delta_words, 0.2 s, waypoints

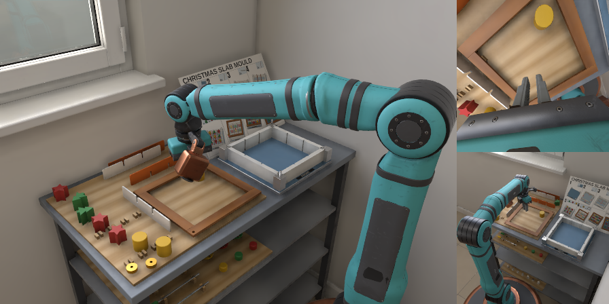R -97 646 970, 5 100 5, 92 -6 39, 15. Camera 753, 0 51 86, 100 -1 0

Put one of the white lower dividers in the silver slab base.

R left 73 down 3 near 33 tipnear 2 ccw 14 tipleft 2
